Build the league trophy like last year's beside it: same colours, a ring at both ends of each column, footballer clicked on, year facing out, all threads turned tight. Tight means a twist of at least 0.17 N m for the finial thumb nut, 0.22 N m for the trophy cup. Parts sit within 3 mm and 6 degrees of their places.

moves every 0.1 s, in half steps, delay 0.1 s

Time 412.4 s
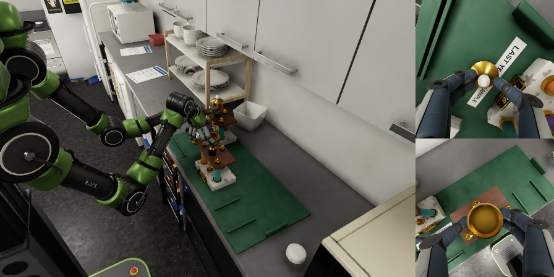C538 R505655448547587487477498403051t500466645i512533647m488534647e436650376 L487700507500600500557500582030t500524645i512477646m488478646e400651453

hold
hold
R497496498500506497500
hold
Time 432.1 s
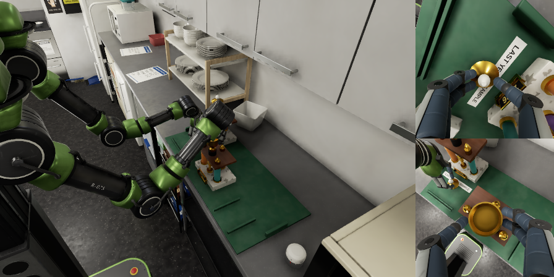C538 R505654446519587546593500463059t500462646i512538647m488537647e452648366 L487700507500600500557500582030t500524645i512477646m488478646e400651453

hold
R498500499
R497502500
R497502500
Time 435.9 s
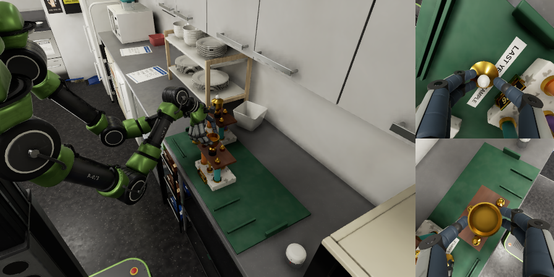C538 R505655447549587491485498401056t500463646i512536647m488536647e435652372 L487700507500600499557500582030t500524645i512477646m488478646e400651453

R500498486502348501500
R504498488502346501500
R504498491503346502500
R505498493503354502500
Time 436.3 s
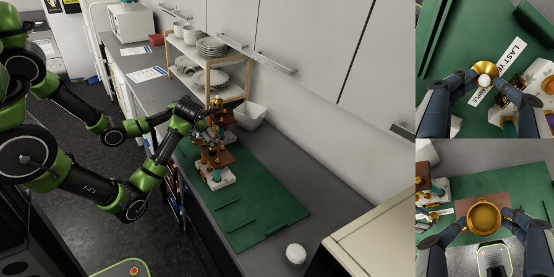C538 R505655446538587531566498425059t500462646i512537647m488537647e443652365 L487700507500600500557500582030t500524645i512477646m488478646e400651453

R502496494503394502500
hold
R496498495
hold
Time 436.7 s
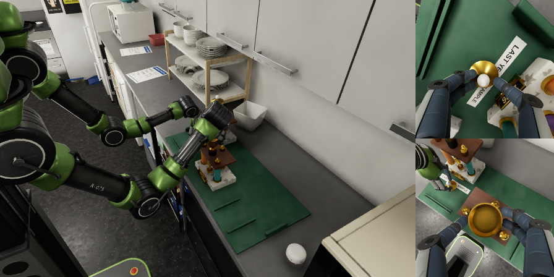C538 R505654447520586546592500461059t500462646i512537647m488537647e451648366 L488701507500600500557500582030t500524645i512477646m488478646e400651453

hold
hold
hold
hold
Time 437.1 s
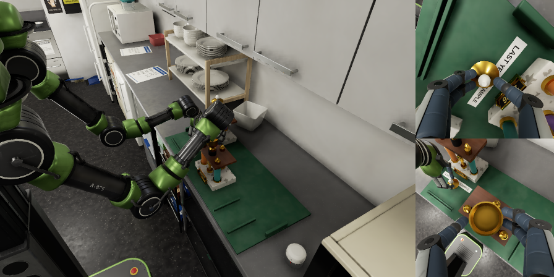C538 R505654446519587546593500462059t500462646i512537647m488537647e451648366 L487700507500600500557500582030t500524645i512477646m488478646e400651453

R500502500
R500502500
hold
R498500499
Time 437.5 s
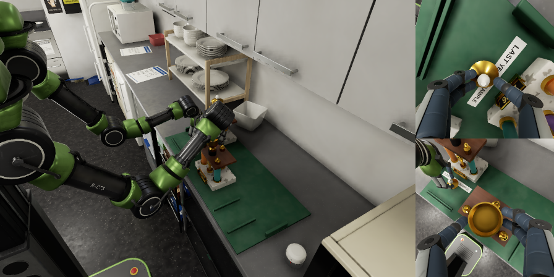C538 R505655447519587546593500462059t500462646i512537647m488537647e451648366 L487700507500600500557500582030t500524645i512477646m488478646e400651453

hold
hold
R500498497500502500500t500505500i500495500m500495500
R498498499500512500500
R496498499500552500500t500505500i500495500m500495500
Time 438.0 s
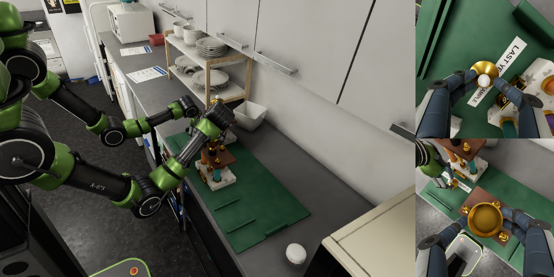C538 R505655447521587545591500458053t500464646i512534647m488534647e451648366 L487700507500600500557500582030t500524645i512477646m488478646e400651453

R492500501498598499500t500499500i500499500m500499500
R489500505500632500500t500504499i500498499m500498499
R491498506501646498500t500508499i500495499m500495499
R494496508502650497500t500511498i500494499m500493499
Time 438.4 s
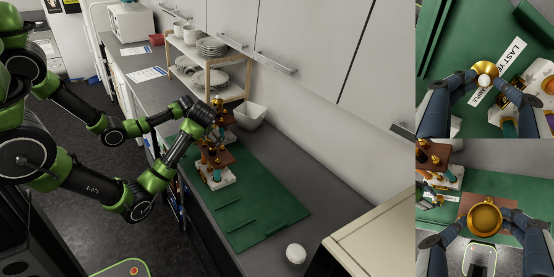C538 R505656447542588523550499414052t500464645i512533647m488534647e440653365 L487700507500600500557500582030t500524645i512477646m488478646e400651453

R498496510502652497500i500494499
R500496510502652497500t500510498i500494499
R501496508503644495500
R501494506502604494500m500493499
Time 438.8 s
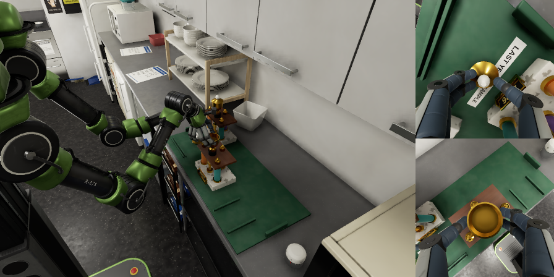C538 R505656448545587483467498406051t500465645i512533647m488534647e436650376 L487700507500600500557500582030t500524645i512477646m488478646e400651453

R499494502502558494500i500493499
hold
hold
hold
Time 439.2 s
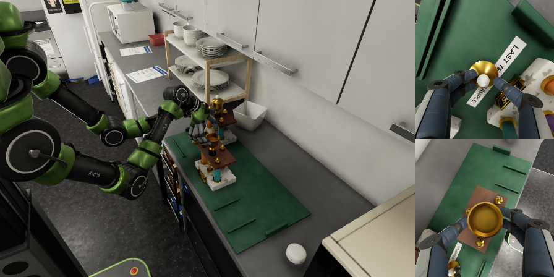C538 R505656448542586472444500417051t500466645i512534647m488534647e436647381 L487700507500600500557500582030t500524645i512477646m488478646e400651453

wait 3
R498492496
R496490495
hold
hold
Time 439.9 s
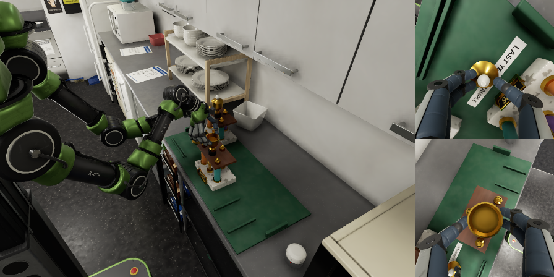C538 R505655448542586472445500417051t500465645i512533647m488534647e436647381 L487701507500600499557500582030t500524645i512477646m488478646e400651453

hold
R495492497500498500500t500506499i500495499m500494499
R495494497500488500500t500502500i500499500m500498500
R495494494500448500500t500499500i500501500m500501500
R495496489499402502500t500498500i500503500m500503500
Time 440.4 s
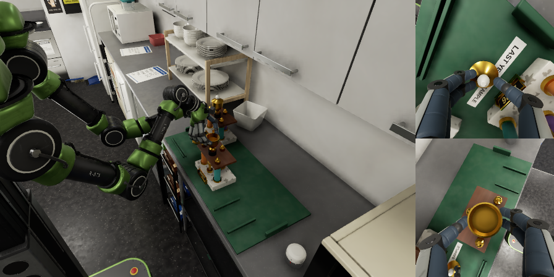C538 R505655448543586473448499415052t500464645i512534647m488534647e435648379 L487700507500600499557500582030t500524645i512477646m488478646e400651453

R495498487502368501500t500497500i500503500m500503500
R498498486502354501500t500498500
R500498486502348501500
R504498488502346501500m500501500
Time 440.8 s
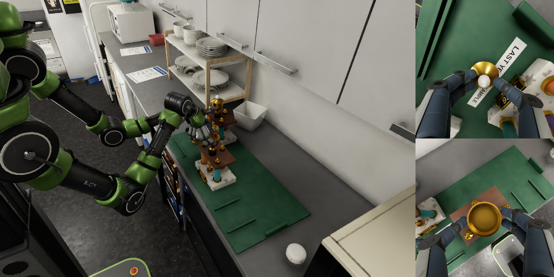C538 R505655447549587507517498401058t500462645i512536647m488537647e437654367 L487700507500600500557500582030t500524645i512477646m488478646e400651453

R504500491503346502500i500501500
R505498493503354502500
R502496494503394502500
R499496494
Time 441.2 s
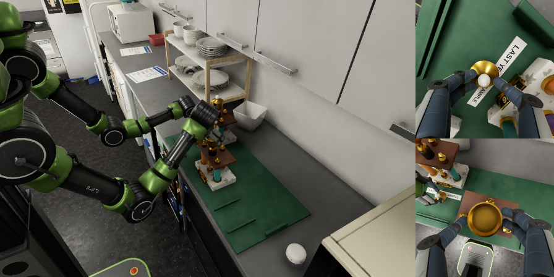C538 R505655447527587542585499448059t500461645i512537647m488537647e449649366 L487700507500600500557500582030t500524645i512477646m488478646e400651453

R496498495500478503500
hold
hold
hold
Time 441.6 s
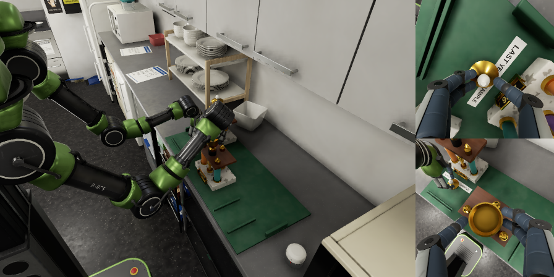C538 R505654446519586547593500463059t500461645i512538647m488537647e451648366 L487700507500600500557500582030t500524645i512477646m488478646e400651453

hold
hold
R501502498
R500504500
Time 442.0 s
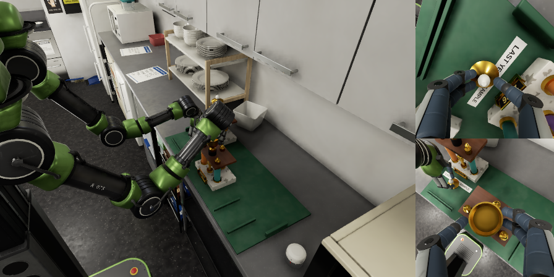C538 R505655446519587546593500462059t500461645i512538647m488537647e452648366 L487700507500600500557500582030t500524645i512477646m488478646e400651453

hold
R498500499
hold
hold
Rt500505500i500495500m500495500
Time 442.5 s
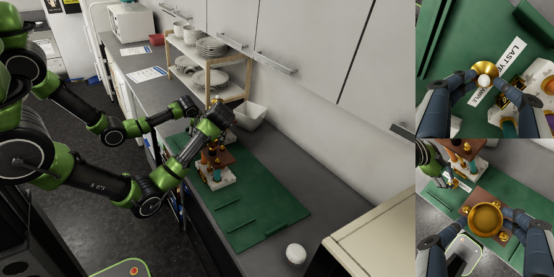C538 R505655447519587546593500462059t500461645i512538647m488537647e452648366 L487700507500600500557500582030t500524645i512477646m488478646e400651453

hold
Rt500505500i500495500m500495500
Rt500500501i500499500m500500499
Rt500505499i500496499m500496499
Rt500511497i500492498m500491498
Rt500517496i500487497m500487498
hold
Ri500487498m500487498
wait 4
R495496497
hold
hold
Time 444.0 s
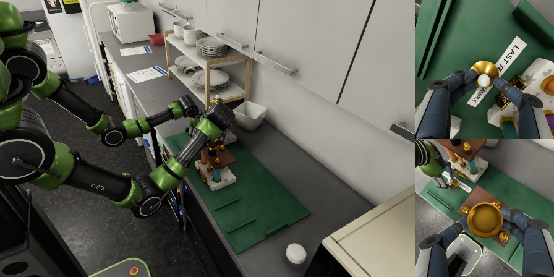C538 R505655447519587546593500462050t500466645i512533647m488534646e451648366 L487700507500600500557500582030t500524645i512477646m488478646e400651453

R495496497500530500500
R493496500500562500500
R492496501500586500500
R492494501501590498500
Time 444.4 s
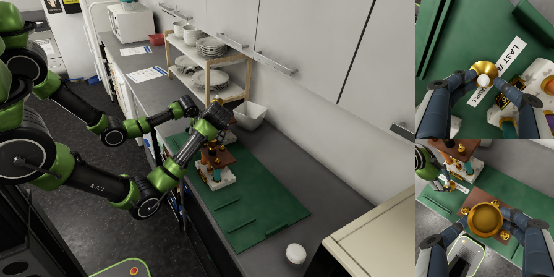C538 R505655447527587541583500445050t500466645i512533647m488534646e446651365 L487700507500600500557500582030t500524645i512477646m488478646e400651453

R493494500501566498500
hold
hold
hold
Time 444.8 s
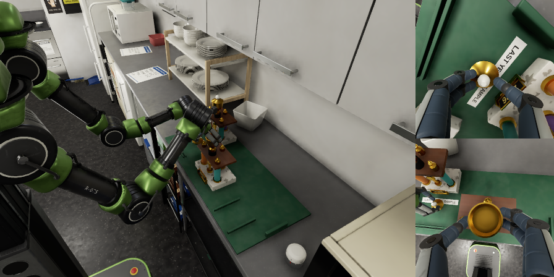C538 R505655447540587529559499419050t500467645i512534647m488534647e441653364 L487700507500600500557500582030t500524645i512477646m488478646e400651453

hold
R497496498500532500500
R496496499500562500500
R494496501501586498500
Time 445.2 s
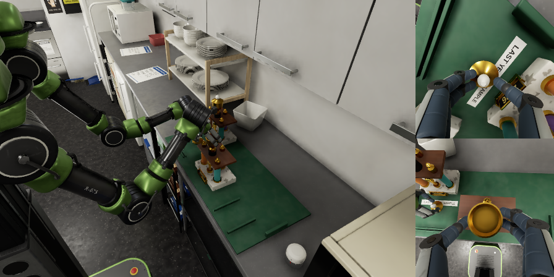C538 R505655447542587525552499415050t500466645i512533647m488534647e439654365 L487700507500600500557500582030t500524645i512477646m488478646e400651453

R495496504501590498500
R496494502501566498500
R496494499501538498500
hold
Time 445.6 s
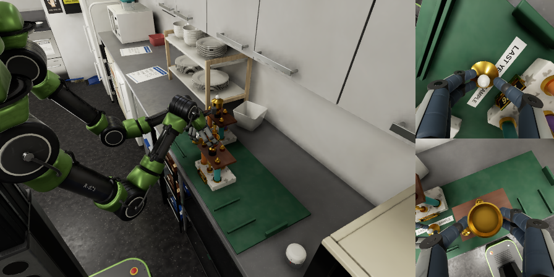C538 R505655447549587505510499401050t500466645i512533647m488534647e436653368 L487700507500600500557500582030t500524645i512477646m488478646e400651453

hold
hold
hold
R497496498500528500500
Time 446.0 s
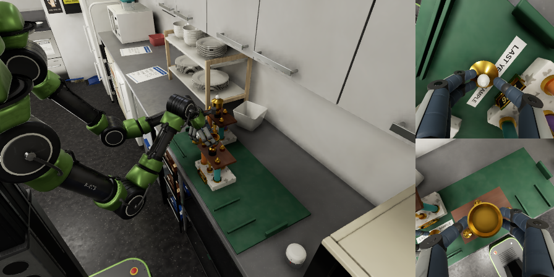C538 R505655447550587503507500400050t500466645i512533647m488534647e436653368 L487700507500600500557500582030t500524645i512477646m488478646e400651453

R497496500500558500500
R498496503500582500500
R498496503501584498500
R499494502501562498500
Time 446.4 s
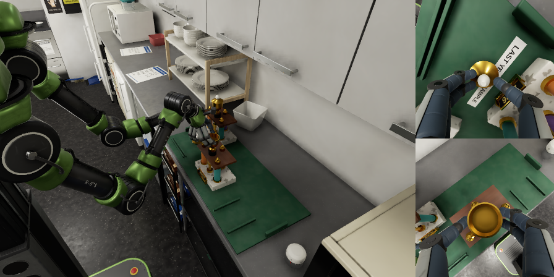C538 R505655448548587488476499403050t500466645i512533647m488533647e435651375 L487700507500600500557500582030t500524645i512477646m488478646e400651453

hold
R497494498501514498500
hold
hold
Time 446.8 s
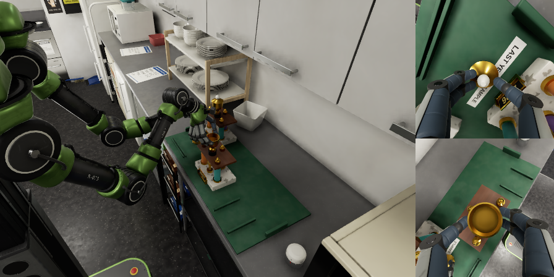C538 R505655448545587478456500410050t500466645i512533647m488533647e435649378 L487700507500600500557500582030t500524645i512477646m488478646e400651453

hold
R498496496498498499500t500508499i500494499m500494499
R496496495498490499500t500499500i500499500m500499500
R496496492500452500500t500498500i500502500m500502500
R495496489499410502500t500498500i500503500m500503500
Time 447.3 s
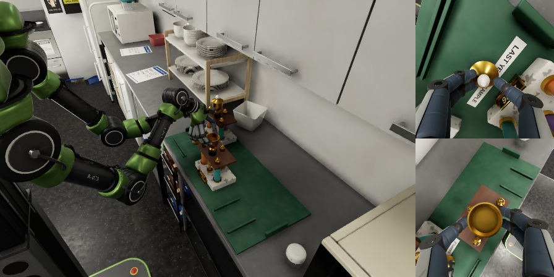C538 R505655448546586479459500409052t500464645i512534647m488534647e435650376 L487700507500600500557500582030t500524645i512477646m488478646e400651453

R496496488500378500500t500498500i500503500m500504500
R499498487502364501500
R501498488502360501500
R502498490502358501500
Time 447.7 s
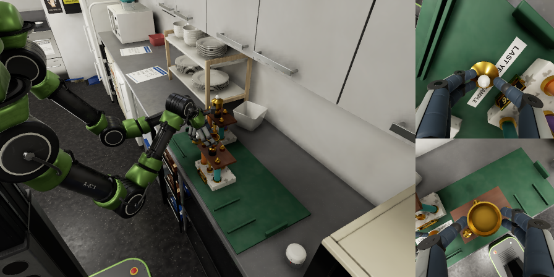C538 R505655447547587516534498406058t500462645i512537647m488538647e438654366 L487700507500600500557500582030t500524645i512477646m488478646e400651453

R503498492502358501500
R505496493503364502500i500501500
R503496495503402502500
Ri500501499
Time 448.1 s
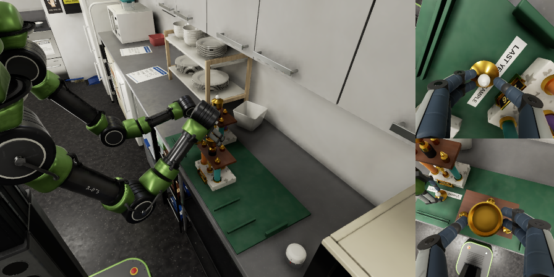C538 R505655447526587543586499449058t500462645i512537647m488538647e450649366 L487700507500600500557500582030t500524645i512477646m488478646e400651453

R498498496499480502500
hold
hold
hold
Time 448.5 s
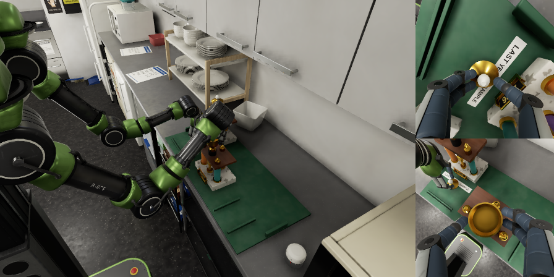C538 R505655446519587546593500463059t500462645i512538646m488538647e451648366 L487700507500600500557500582030t500524645i512477646m488478646e400651453

Rt500505500i500495500m500495500
hold
Rt500505500m500495500
Rt500501500i500499500m500499500
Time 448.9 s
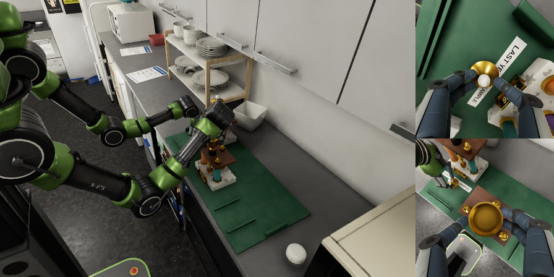C538 R505655446519587546593500462053t500465646i512535646m488535647e452648366 L487700507500600500557500582030t500524645i512477646m488478646e400651453

Rt500507499i500496500m500496499
Rt500513497i500491498m500491498
Rt500517496i500488498m500488498
Rt500515496i500488498m500488498
Rt500516497i500487498m500487498
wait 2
R496498499500530500500
R494498501500558500500
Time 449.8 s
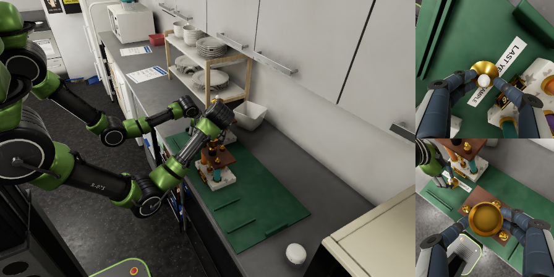C538 R505655446520587545591500460050t500467645i512534646m488534647e451648366 L487700507500600500557500582030t500524645i512477646m488478646e400651453

R493498503501582498500
R493498503503584500500
R494498501503562500500
hold
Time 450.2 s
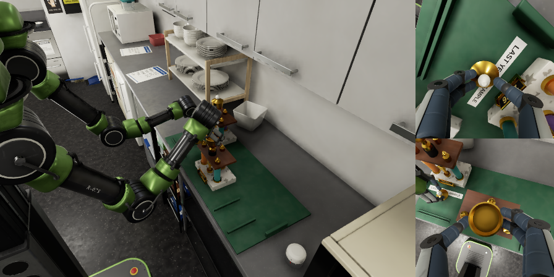C538 R505655447536587534569499427050t500467645i512534647m488534647e443653365 L487700507500600500557500582030t500524645i512477646m488478646e400651453

hold
hold
hold
R498498499500532500500t500517496i500485497m500485497
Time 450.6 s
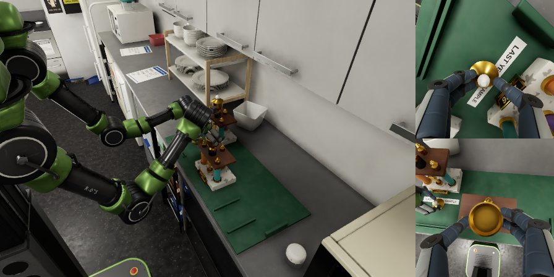C538 R505655447539587531562500422050t500467645i512534647m488534647e442653364 L487700507500600500557500582030t500524645i512477646m488478646e400651453

R497498500500556500500t500518495m500484497
R497498500501554498500i500485497
R497498500501534498500
hold
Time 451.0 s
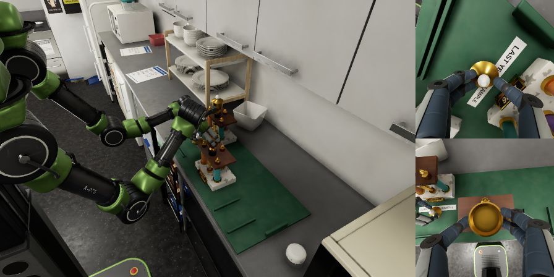C538 R505655447545587521543499410050t500467645i512534647m488534647e439654365 L487700507500600500557500582030t500524645i512477646m488478646e400651453

hold
hold
R498496496
R500498497502518501500t500519495i500484496m500483496
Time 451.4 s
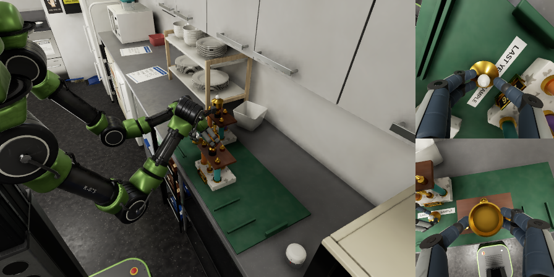C538 R505655447546587519540499408050t500467645i512534647m488534647e438654365 L487700507500600500557500582030t500524645i512477646m488478646e400651453

R498498499502546501500i500483496
R497496500502558501500
R497496500501544498500
hold
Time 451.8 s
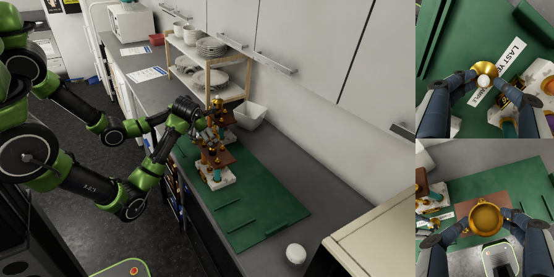C538 R505655447549587510520499402050t500467645i512533647m488535647e437653367 L487700507500600500557500582030t500524645i512477646m488478646e400651453

hold
hold
hold
Rt500509498i500492498m500490498 Lt500495500i500504500m500504500
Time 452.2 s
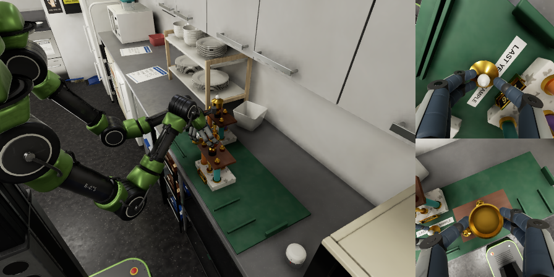C538 R505655447550586507516499401049t500468644i512533647m488535647e436654368 L487700507500600500557500582030t500524645i512477646m488478646e400651453

Rt500500499i500499500m500500501
Rt500498500i500502500m500501500 Li500504500
Rt500498500i500503500m500503500 Lt500495500i500504500m500504500
Rt500498501i500503500 Lt500496500i500504500m500504500
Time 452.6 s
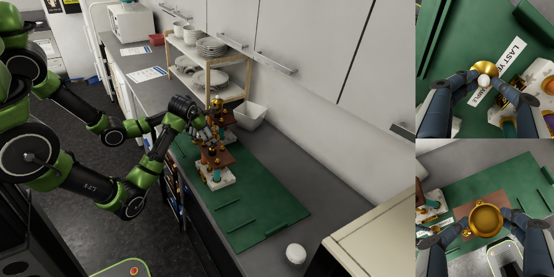C538 R505655447550586507515500401055t500465644i512536647m488538647e436654368 L487700507500600500557500582019t500518645i512482646m488482646e400651453

Rt500498500m500502500 Lt500495500i500504500m500504500
Rm500500499 Lt500495500i500504500m500504500
R500500497m500499500 Lt500501500i500499500m500504500
Lt500498499i500502499m500501500
Lt500494497i500505498m500503498
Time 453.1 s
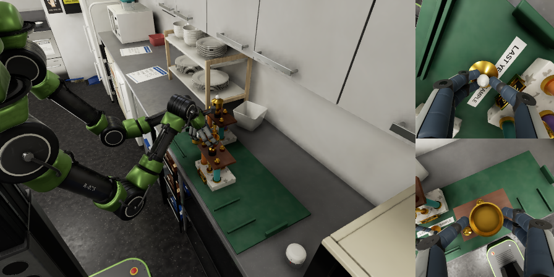C538 R505655447550586507514500401057t500463644i512538647m488538647e436654368 L487700507500600500557500582015t500517646i512483647m488485647e400651453

Lt500490496i500508498m500505498
Lt500492497i500506498m500504498
R497492498 Li500506498m500505499
R498482496
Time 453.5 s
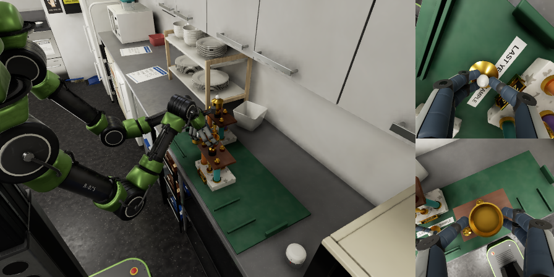C538 R505655447550586507514500401057t500463644i512538647m488538647e436654368 L487700507500600500557500582012t500514645i512484646m488485646e400651453

R503462495498498496500t500499500 Li500507498m500505498
R512444494494492488500t500499501
R525436486484480474500 L498492499m500505498
R540440474472466456500t500499501 L497480498t500493498
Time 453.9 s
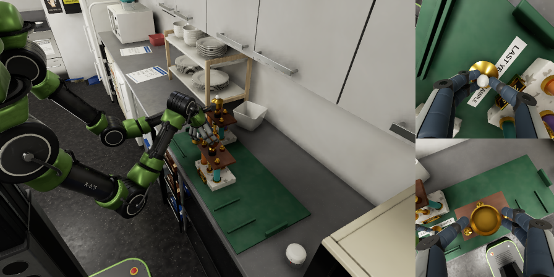C538 R507647447555584506518495402058t500462645i512538647m488538647e438652370 L487700507500600500557500582012t500514645i512484646m488486646e400651453

R550450467462454442500 L499456494
R551456462457446436500 L500428490
R545458463453444435500 L504402481t500492497i500508497m500506498
R537460465451442437500 L508382467500502500500
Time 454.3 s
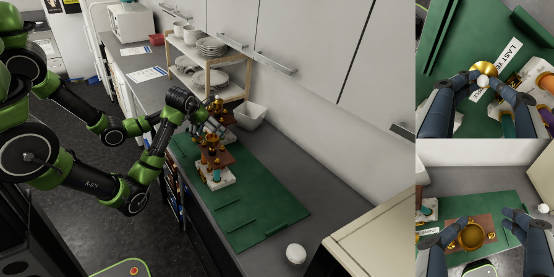C538 R515640442575565507536469412059t500462646i512538647m488538647e438653369 L487693507500600500556500583012t500514645i512484646m488486646e401651453

R530464467450442438500 L514374451
R522468469449442440500 L517374437500504500500t500491497
R512472472447440443500 L520382426m500507498
R504476473446440445500 L522388416500504500500i500509497
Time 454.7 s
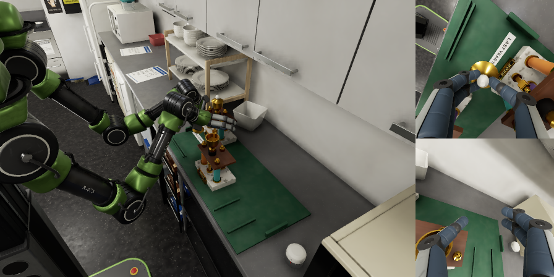C538 R520633437590539520543433440059t500462646i512538647m488538647e435655363 L490673499501600500558500582012t500514645i512484646m488486646e406648451

R496484475445438447500 L525394408500506500500
R490492476443438448500 L528400400500506500500
R481500475442438450500 L530408394499506502500
R475508473440438453500 L532416388499506502500
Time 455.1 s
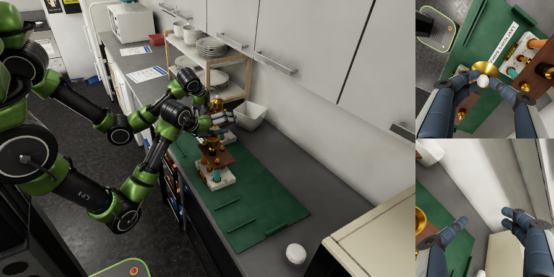C538 R520631434588522543533408480059t500462646i512538647m488538647e432658357 L494655484501600500560499580012t500514645i512484646m488486646e414644447

R469518471440436456500 L532424384499506502500
R463526469438436459500 L535432380498506499500
R459534464437436461500 L536444379498506499500
R455542459436436463500 L534460378498506499500
